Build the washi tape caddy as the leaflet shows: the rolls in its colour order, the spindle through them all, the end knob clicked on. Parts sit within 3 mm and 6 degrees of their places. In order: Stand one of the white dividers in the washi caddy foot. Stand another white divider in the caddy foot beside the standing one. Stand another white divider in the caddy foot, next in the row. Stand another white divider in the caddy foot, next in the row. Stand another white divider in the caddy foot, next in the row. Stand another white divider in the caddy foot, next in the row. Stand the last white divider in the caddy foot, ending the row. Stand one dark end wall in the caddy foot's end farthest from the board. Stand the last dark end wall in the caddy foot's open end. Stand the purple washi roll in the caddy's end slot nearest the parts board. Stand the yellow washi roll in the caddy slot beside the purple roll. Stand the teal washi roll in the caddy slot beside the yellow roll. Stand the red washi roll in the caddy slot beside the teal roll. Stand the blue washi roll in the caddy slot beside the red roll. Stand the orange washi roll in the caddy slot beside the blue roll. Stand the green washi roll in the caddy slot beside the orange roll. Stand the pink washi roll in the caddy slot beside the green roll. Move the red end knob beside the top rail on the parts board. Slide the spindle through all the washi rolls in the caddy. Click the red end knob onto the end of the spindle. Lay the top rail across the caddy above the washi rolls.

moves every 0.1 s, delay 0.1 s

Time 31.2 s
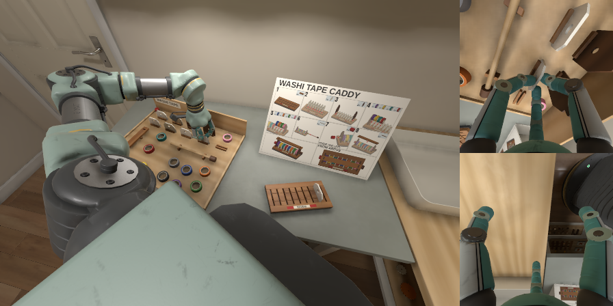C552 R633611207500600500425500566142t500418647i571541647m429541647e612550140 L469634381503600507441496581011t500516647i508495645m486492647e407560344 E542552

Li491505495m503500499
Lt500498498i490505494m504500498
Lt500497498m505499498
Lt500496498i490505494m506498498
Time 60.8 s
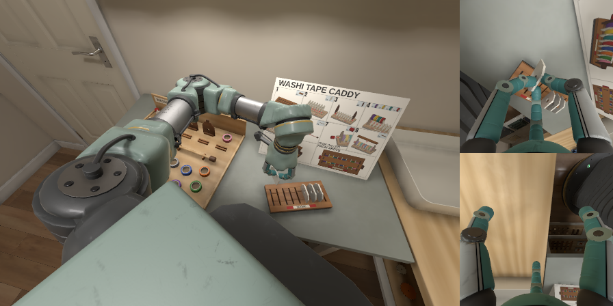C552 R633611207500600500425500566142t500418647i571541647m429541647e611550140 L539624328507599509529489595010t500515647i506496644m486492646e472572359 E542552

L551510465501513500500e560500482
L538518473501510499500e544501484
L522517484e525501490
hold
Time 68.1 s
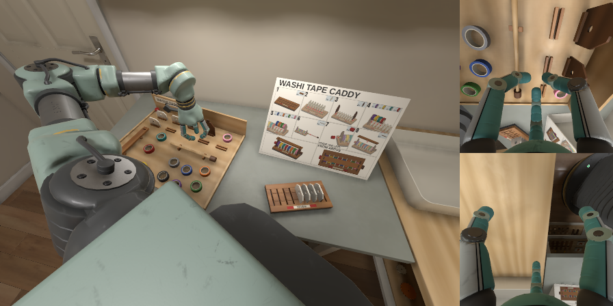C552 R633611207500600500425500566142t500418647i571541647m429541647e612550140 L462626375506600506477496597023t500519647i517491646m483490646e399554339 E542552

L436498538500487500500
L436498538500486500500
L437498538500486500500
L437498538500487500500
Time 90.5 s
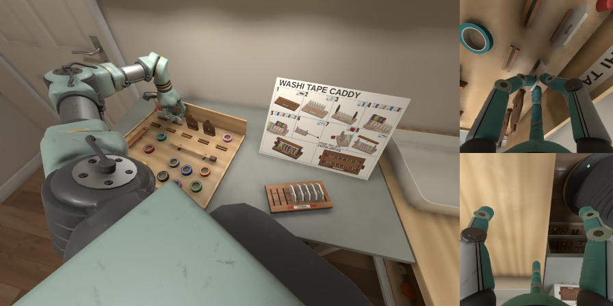C552 R633610207500600500425500566142t500418647i571541647m429541647e612550140 L434634412503600507441496580011t500516647i508495645m486493646e406559344 E542552

Lt500499499i491505495m502499500
Li490505494m503498501
Lt500498498m504497500
Li490505494m505497500
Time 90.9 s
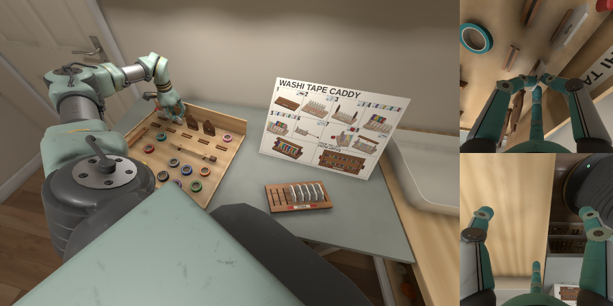C552 R633610207500600500425500566142t500418647i571541647m429541647e612550140 L434634412503600507441496580010t500516647i506496644m486493647e406559344 E542552

Lt500496499m505497499
hold
hold
L499486499
L501474497
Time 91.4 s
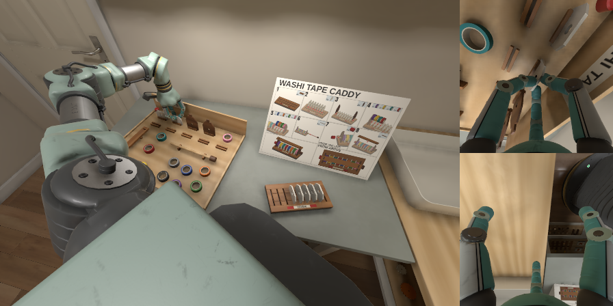C552 R633610207500600500425500566142t500418647i571541647m429541647e612550140 L434634412503600507441496580010t500515647i506496645m486492648e406559344 E542552

L507464487500503500500
L515464474500506500500
L524473459501510500500
L531484447501512500500
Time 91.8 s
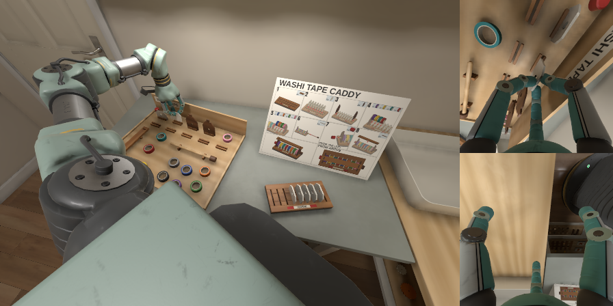C552 R633610207500600500425500566142t500418647i571541647m429541647e612550140 L436625409503600507443496582010t500515647i506496645m486492648e403556342 E542552

L536493440501514500500
L538498438501514500500
L538500437500515500500
L539500437500515500500
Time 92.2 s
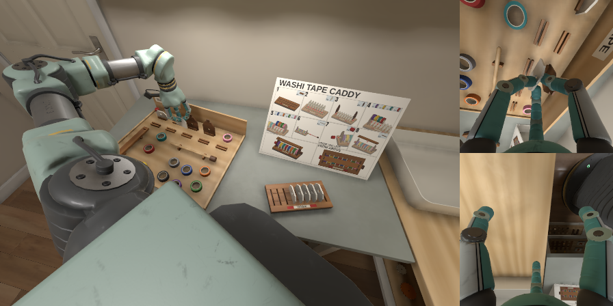C552 R633610207500600500425500566142t500418647i571541647m429541647e612550140 L447622392503600508455494589010t500515647i506496645m486492648e397552337 E542552

L540500439500515500500
L543500440501515500500
L546500443501515500500
L548500445501515500500
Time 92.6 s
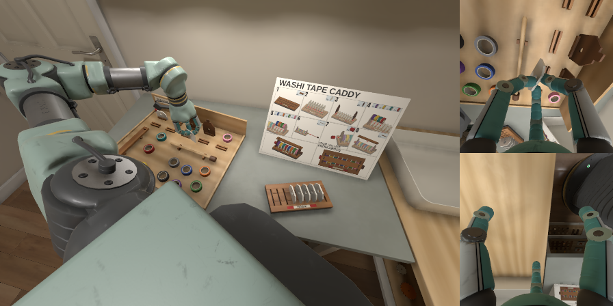C552 R633610207500600500425500566142t500418647i571541647m429541647e612550140 L460622373504600509470493595010t500515647i506496645m486492648e396551336 E542552

L550500448500515500500
L552500450500515500500
L554499451500516500500e546524532
L554499451501516500500e554524533
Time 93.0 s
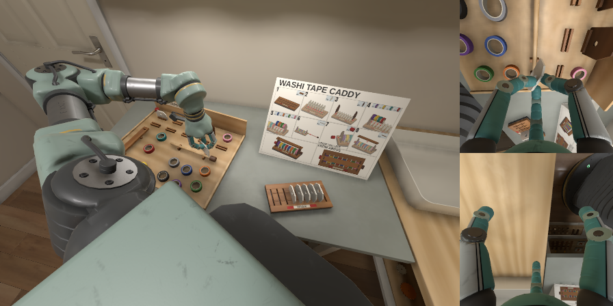C552 R633610207500600500425500566142t500418647i571541647m429541647e612550140 L476623356505599509486492599010t500515647i506496645m486492648e403557342 E542552

L555499453501516500500e564524533
L556499455501515500500e572523532
L559500458501515500500e578521530
L561500461501515500500
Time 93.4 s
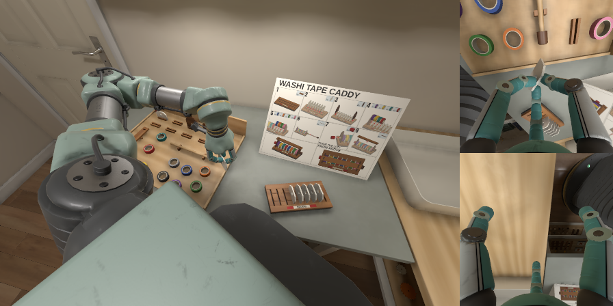C552 R633611207500600500425500566142t500418647i571541647m429541647e612550140 L494623341507599509504491600010t500515647i506496645m486492648e422565353 E542552

L563499464501515500500
L564499467501515500500
L564500468501515499500
L564500469501515499500
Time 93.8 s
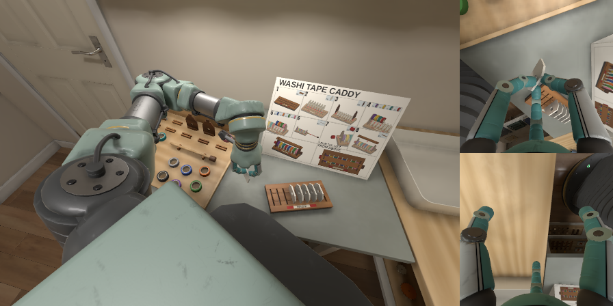C552 R633610207500600500425500566142t500418647i571541647m429541647e611550140 L514623329508599509520490597010t500515647i506496645m486492648e450570360 E542552

L565501469501515499500
L563503470501514500500
L552512475501512500500
L538520481501509500500
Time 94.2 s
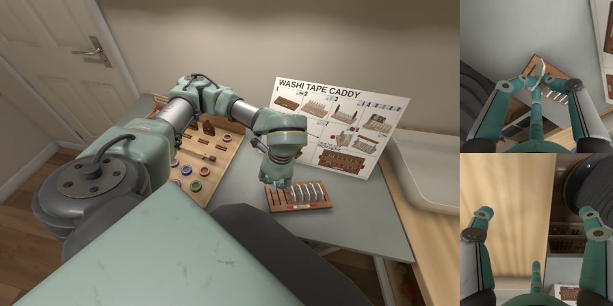C552 R633610207500600500425500566142t500418647i571541647m429541647e611550140 L535624320509599508536489593010t500515647i506496645m486492648e476572359 E542552

L521518489
L509511495500503499500
hold
hold
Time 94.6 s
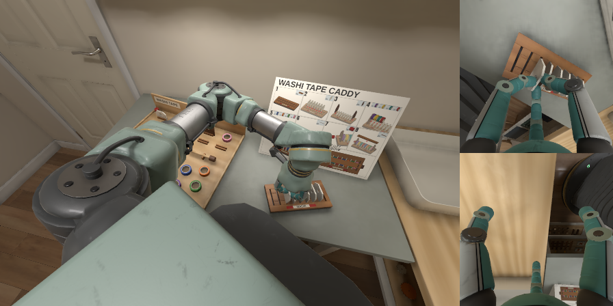C552 R632610207500600500425500566142t500418647i571541647m429541647e611550140 L545629315509599509543488589010t500515647i506496645m486492648e486575356 E542552

L499499500
hold
hold
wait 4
L498499501
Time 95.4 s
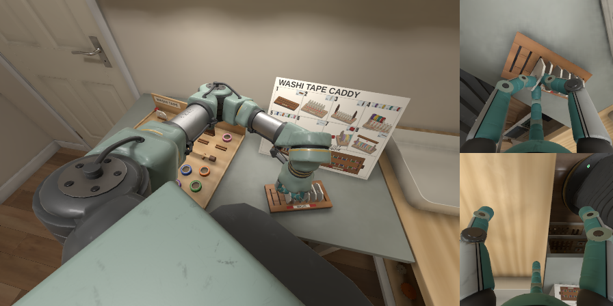C552 R632610207500600500425500566142t500418647i571541647m429541647e611550140 L545629315510599508544488589010t500515647i506496645m486492648e486575356 E542552

hold
hold
L498499500
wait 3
L500499500
L500500500
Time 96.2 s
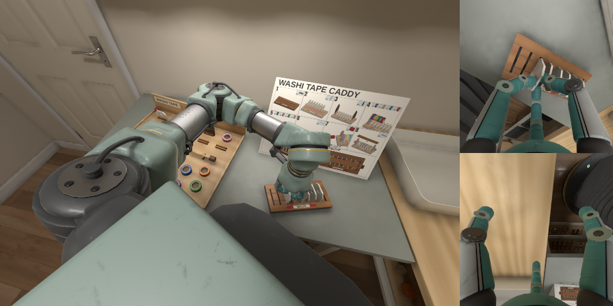C552 R632610207500600500425500566142t500418647i571541647m429541647e611550140 L545629315510599508544488589010t500515647i506496645m486492648e486575356 E542552

L500501500
L500502500500501500500
L499502500
L499503500
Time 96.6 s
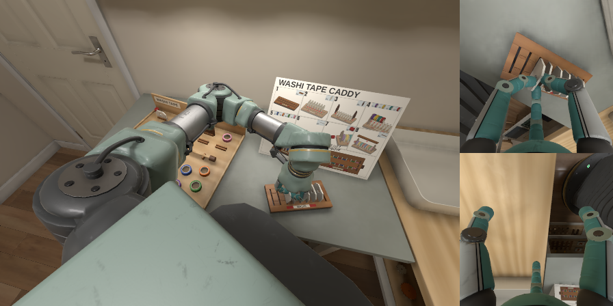C552 R632610207500600500425500566142t500418647i571541647m429541647e611550140 L545630315510599508544488589010t500515647i506496645m486492648e486575356 E542552

L499503499
L499503499
hold
L498501500498500499500
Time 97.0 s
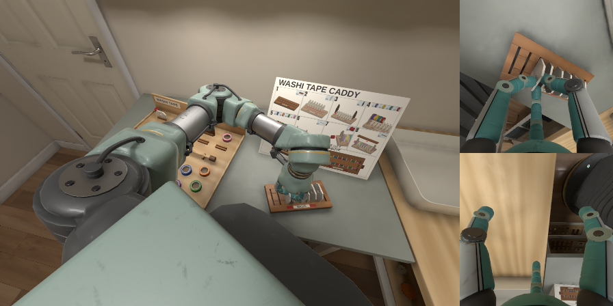C552 R632610207500600500425500566142t500418647i571541647m429541647e611550140 L546631315510599508545488589010t500515647i506496645m486492648e486576355 E542552

L498501501496499499500
L497502502495499498500
L497503503494500497500
L497504503495500497500
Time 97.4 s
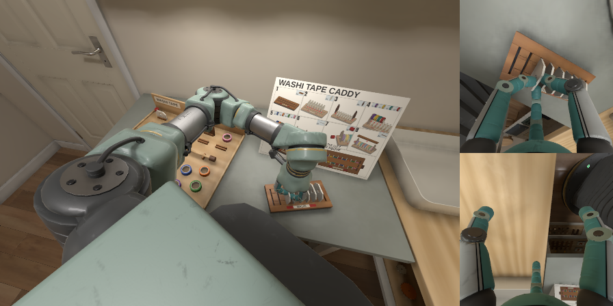C552 R632610207500600500425500566142t500418647i571541647m429541647e611550140 L545632315511599504544491589010t500515647i506496645m486492648e484578356 E542552

L497504503496500497500
L498502501497500497500
L498501500
hold
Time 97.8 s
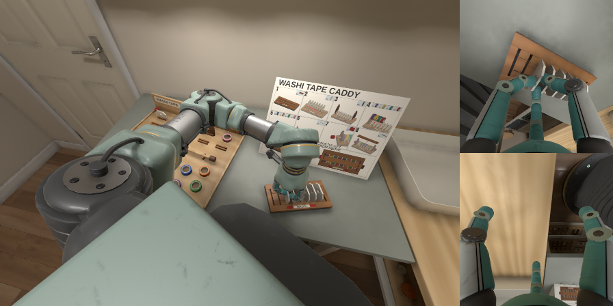C552 R632610207500600500425500566142t500418647i571541647m429541647e611550140 L545634316514599500544494590010t500515647i506496645m486492648e479580356 E542552

hold
hold
Lt500507500i505497500m497498500
Lt500507499m495497500
Lm494497500
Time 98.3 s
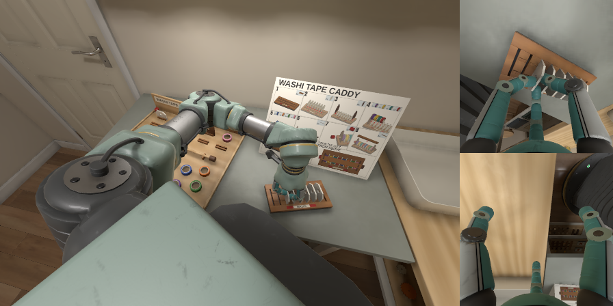C552 R632610207500600500425500566142t500418647i571541647m429541647e611550140 L545634316515599499544494590011t500516647i507495645m486492648e478581356 E542552

Lt500502500i505497500m497498501
Lt500499501i506497501m501500500
Lt500498501i507496502m502501499
Li505498502
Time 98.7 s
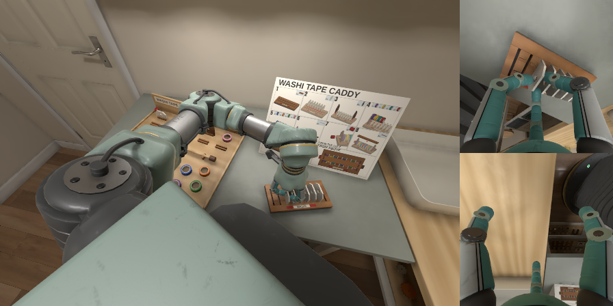C552 R632610207500600500425500566142t500418647i571541647m429541647e611550140 L545634316515599499544494590023t500521646i513492644m481489648e478581356 E542552

hold
Lt500499500
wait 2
L493486505500499500500i499501500
L485475511500497500500
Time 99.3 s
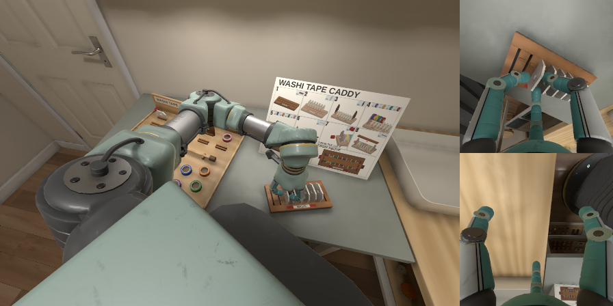C552 R632610207500600500425500566142t500418647i571541647m429541647e611550140 L545634316515599499544494590023t500519647i518490646m483490647e478581356 E542552

L470473523500493500500
L456481534500490501500
L445490542500487501500
L441495546499486501500
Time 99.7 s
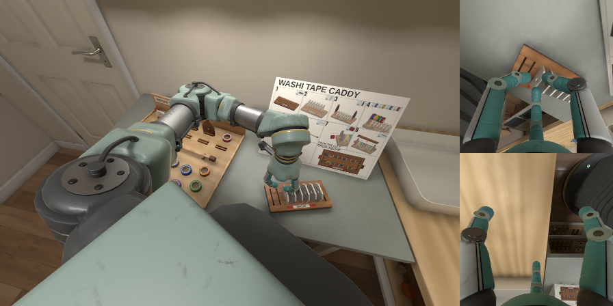C552 R632610207500600500425500566142t500418647i571541647m429541647e611550140 L538627322515599500538494592022t500519647i517491646m483490647e469576359 E542552

L440497547499486501500
L440498547499486501500
L440498547500486501500
L440499546500486502500
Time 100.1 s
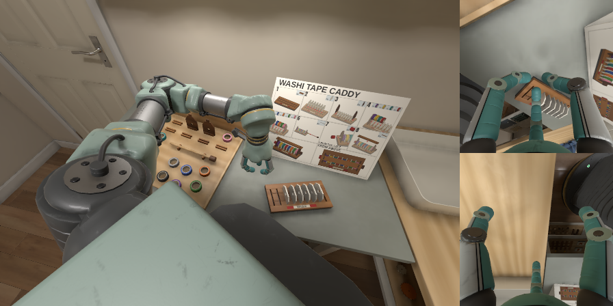C552 R633610207500600500425500566142t500418647i571541647m429541647e611550140 L520626337514599501524495597022t500519647i517491646m483490647e445573359 E542552

L439499547500486502500
L439499547500486501500
L439498547500486501500
L440498547500486501500
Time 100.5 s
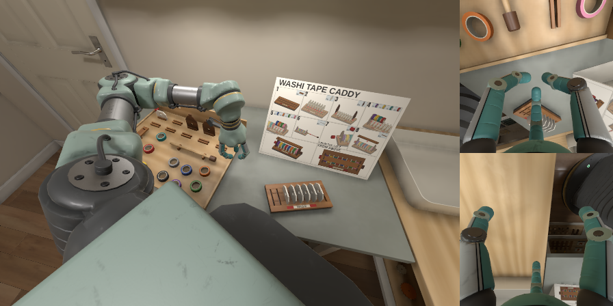C552 R633610207500600500425500566142t500418647i571541647m429541647e611550140 L500626352512599503509496600022t500519647i517491646m483490647e423567353 E542552

L440498547500486501500
L440498547500486501500
L440498547500486501500
L440498546500486501500
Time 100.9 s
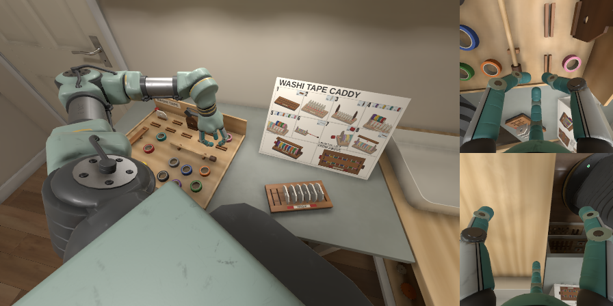C552 R633610207500600500425500566142t500418647i571541647m429541647e612550140 L482626367510599504493497600022t500519647i517491646m483490647e408560346 E542552

L440498546500486501500
L440498546500486501500
L440498547500486502500
L440498547500486502500
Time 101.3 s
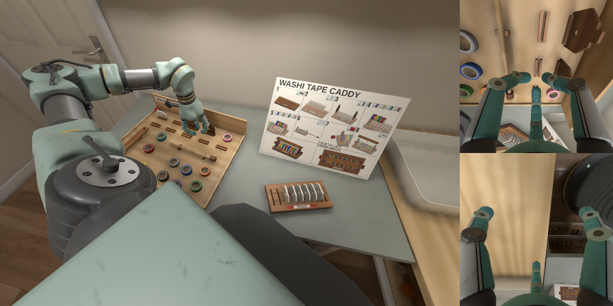C552 R633610207500600500425500566142t500418647i571541647m429541647e612550140 L463626382509600505478497597022t500519647i517491646m483490647e400555340 E542552

L440498547500486502500
L440498546500486501500
L441498546500486501500
L441498546500486501500
